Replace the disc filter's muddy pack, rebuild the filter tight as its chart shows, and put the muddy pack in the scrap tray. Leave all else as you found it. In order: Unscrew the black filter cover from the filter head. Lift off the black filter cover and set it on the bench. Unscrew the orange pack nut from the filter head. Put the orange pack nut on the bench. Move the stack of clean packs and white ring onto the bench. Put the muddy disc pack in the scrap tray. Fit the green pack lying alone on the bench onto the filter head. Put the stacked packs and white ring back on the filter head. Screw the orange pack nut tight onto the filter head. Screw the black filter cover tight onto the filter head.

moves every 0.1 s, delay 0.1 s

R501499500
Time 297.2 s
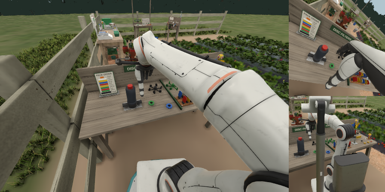C543 R495591374500600499493501600136t521485675i530648677m506649678r482650673l460647646e544533247

B502497500
B508488500
B515476500
B522465500
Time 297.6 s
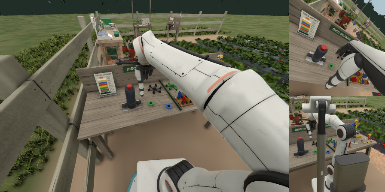C543 R495591375501600499493501600136t521484675i530648677m506649678r482650673l460647646e544533247

B527457500
B531452500
B532450500
B532450500
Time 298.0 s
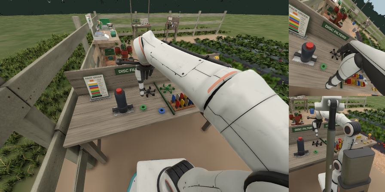C543 R495591374501600499493501600136t521484675i530648677m506649678r482650673l460647646e542533246

B530453500
B526459499
B520469499
B513480500
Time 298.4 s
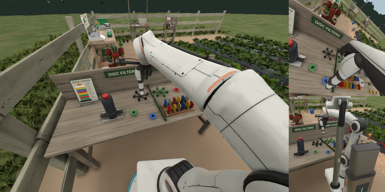C543 R495591374500600499493501600136t521484675i530648677m506649678r482650673l460647646e542533246

B505492500
hold
hold
R500500499
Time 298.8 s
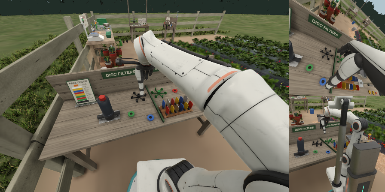C543 R495591374500600499493501600136t521484675i530648677m506649678r482650673l460647646e544533248

hold
hold
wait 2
Ri501500500r500491501l500499501
Ri502500500m502500500r500454496l502475509
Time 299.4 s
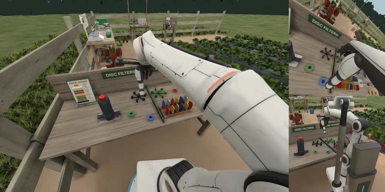C543 R495591374501600499493501600136t521484675i530648677m506649678r482650673l460647646e544533247

Ri503500500m503500500r502414462l507431500
Rr503423433l510412463
Rr503459430l507440435
Ri501500500r501491459l502479442
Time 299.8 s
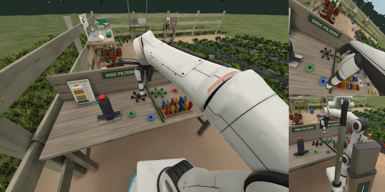C543 R495591374500600499493501600136t521485675i532648677m508649678r484578653l465596653e544533247

Rr501499486l500500472
Rr500500497l501500496
R497500499t500505501i500492501m500495500r500501498l501500497
R490501499500499500500t500510501i500487501m500489500
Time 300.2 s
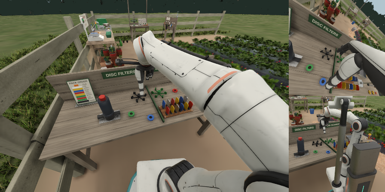C543 R495591374501600499493501600136t521484675i534648677m509649678r486556596l469555587e544533247

R482501498t500512501i500486500m500488500
R476502497500498500500t500513500i500489500m500488500
R473503497t500512500i500488500m500488500
R472503497500498501500t500513500i500487500m500488500
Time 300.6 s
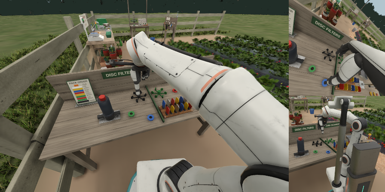C543 R487592374501600499491501600115t522498677i533632678m508636678r486557594l470555585e544533250

R472503497500498501500t500513500i500488500m500488500
R472503497500498501500t500512500i500488500m501488500
R472503497500497501500t500511500i500488500m501488500
R471502497t500510500i500488500m500488500
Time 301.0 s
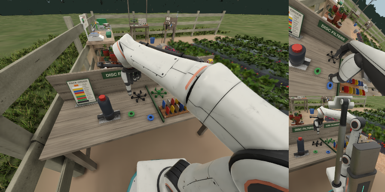C543 R475593372501600499489501599083t522514677i533616678m509621678r486557594l470555585e543532255

R472502497500498501500t500510500i500495500m500488500
R472503497500498501500t500509500i500496500m500495500
R472503497501498501500t500502500m500495500
R472502497501497501500t500502500
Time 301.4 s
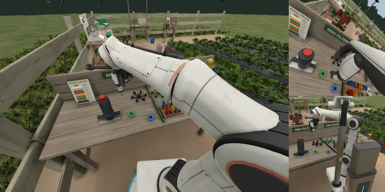C543 R462595371501600499486501599059t522526677i533606678m509606678r486557594l470555585e539532260

R473502496t500501500i500498500r500500499
R473502497500498501500t500512498i500494499m500494498r500500497l501501497
R472503497500498501500t500501500i500499500m500499500r501500500l501500500
R472502497500498501500t500499500i500502500m500501500r500500501
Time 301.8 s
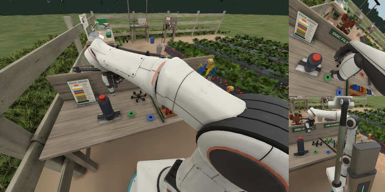C543 R449596370501600500482500598052t522530676i533602678m509603678r486557593l470556584e534532265

R472503496500498501500
R472502497500497501500
R475504497
R480508498500498501500
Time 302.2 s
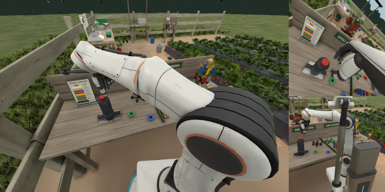C543 R437597368501600500479500598054t521529676i533604678m509604678r486557594l470555585e528533270

R486511498500498501500
R493511499
R498509499500499501500
R500504499
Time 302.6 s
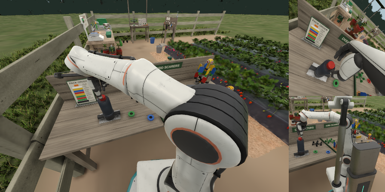C543 R430602368500600500477500597054t521529676i533604678m509604678r486557594l470555585e524534273

R501500499
hold
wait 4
R502498500
hold
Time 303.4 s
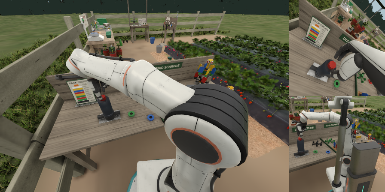C543 R429603367500600500476500597054t521529676i533604678m509604678r486557594l470555585e524534273

hold
hold
R500503500t500504500i500495500m500496500
R500507500
R500512500t500504500m500496500
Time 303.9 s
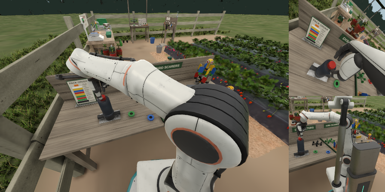C543 R429603368500600500476500597053t521529676i533604678m509603678r486557594l470555585e524534273

R500514500t500503500i500495500m500496500
R500513500t500503500m500496500
R501509500t500503500i500495500m500496500
R501504499t500503500i500501500m500496500
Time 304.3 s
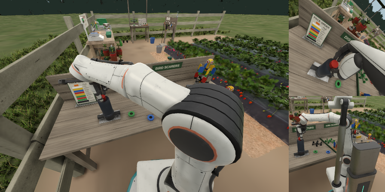C543 R429609368500600499476500597042t522534676i533597678m509598678r486557594l470555585e524534273

Rt500503500m500496500
R501500499t500503500m500496500
Rt499504500m500501500
Rm500501500
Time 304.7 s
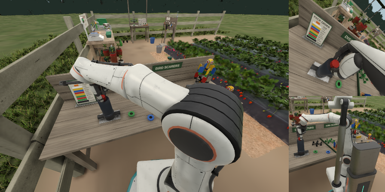C543 R429611368500600500476500597038t522537676i534598678m509595678r486557594l470555585e523534273

Rt500499500m500499500
Rt501509498i500495499m500493498r500500498l500500498
Rt502516496i499491498m500489497r500500496l500500496
R501499500500498500500t501516496r500500496l501500496
R501499500500489500500t501519495i499491498m499489496r500500496l501501496
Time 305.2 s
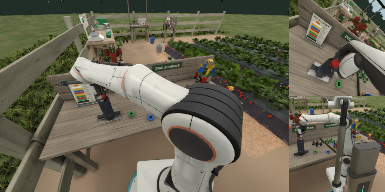C543 R429611368500600500476500597033t522541676i534596678m509594678r486557591l470555582e523534273

R501499500500480500500t502523493i499490497m499488495r500500496l501501496
R501499500500475500500t501525492i499489497m499488495r500501496
R501499500501475500500t498526492i499488497m500488496r500501496l500501497
R500498500500475501500t495530490i498485496m500487495r500501496l500501497
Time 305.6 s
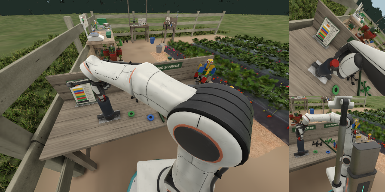C543 R429611368501600500448501586030t527542676i533596677m508591677r486557586l470557578e526534273

R500498500500474501500t495533488i498483495m501486494r500501496l500501497
R500499500500474501500t495535487i498482495m501485493r500501496l500501497
R500499500500474501500i498483495l500501497
R500499500500474501500r499502498l500501498
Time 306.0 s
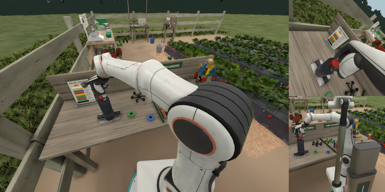C543 R429611369501600500420501560030t523542676i534595677m509592677r486558581l469558574e526534275

R500498500500476501500
R500498500500485501500
Ri498485496m499483493r500502499
hold
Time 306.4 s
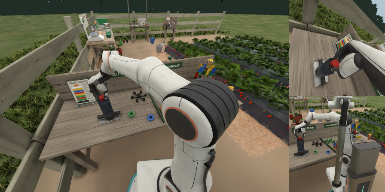C543 R429611369500600500407500536030t522542676i534594677m509592677r486560580l469559573e524535279

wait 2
R499498499t500518495i499492498m500491497
R498498498t501500500i499500500m500499500
R498498499t500499500i500501500m500501500
R497499501t500499500i500502500m500502500
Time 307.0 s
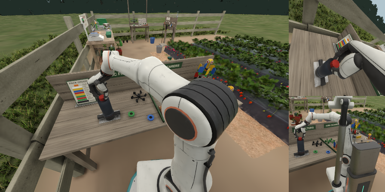C543 R428611368500600500407500536032t521540676i534594677m508592678r486561580l469559572e524535279

R493499513i500503500m500503500
R487499524t500501499i500504500m500504500
R479500525m500504500
R471500515t500512498i501500500
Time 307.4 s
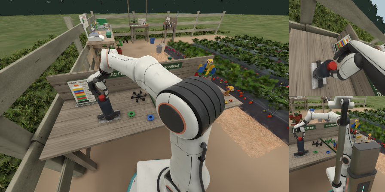C543 R425610374500600500407500536049t521526678i534597677m508595678r486561580l469559572e521537285

R470500498t505513498i500499500
R475499484t506510498
R489499475t506505499
R504498472t501497501r500497504l500500503
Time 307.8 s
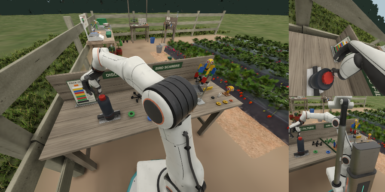C543 R414610375500600500406500535037t521539675i534597677m508598678r486561580l469559572e514540289

R518498477t499494501i500501500m501501500r500496505l500498504
R527499486t498494501r500497509l501497509
R530500500t497492501
R527500514t494490502r500500505l501499505
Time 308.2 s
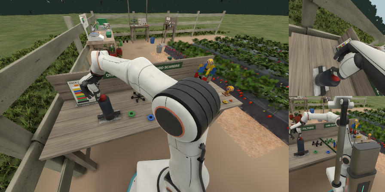C543 R419610366499600501407499536036t526541675i534598677m509599678r486557585l469557577e521536281

R516500526t491491502r500500503
R502501532t487495501
R485502527t487504499
R474502515t493511499
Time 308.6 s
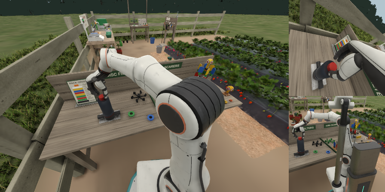C543 R425609372499600500407499536054t526523678i534598677m509599678r486557591l469556582e521537285

R471500500500500500500t499511499
R476499486t504511499
R488498476t507508500
R502498471t508503500
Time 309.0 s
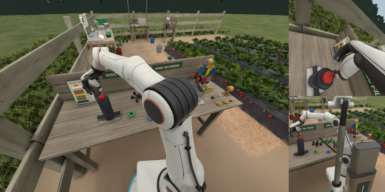C543 R414610375500600499407501536042t512535676i534598677m509599678r486557591l469556582e514540289

R517499476t507499501
R527500486t505495501
R530500501t502491501
R528500513t497487502
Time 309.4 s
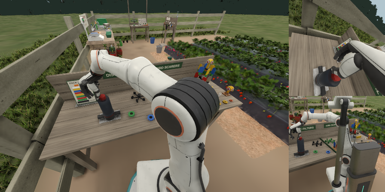C543 R417609366500600500407499536033t524544675i534598677m509599678r486557591l470556582e521536281

R517501525t493488502
R502501531t488491501
R486503528t487501500
R474503517t489511499
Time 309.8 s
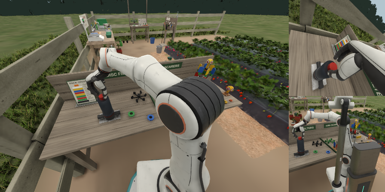C543 R424608374500600500407500537057t527520678i534598677m509599678r486557591l470556582e520537285

R471501500t496516499
R474500486t502515499
R487498475t507512499
R501499470t509505499
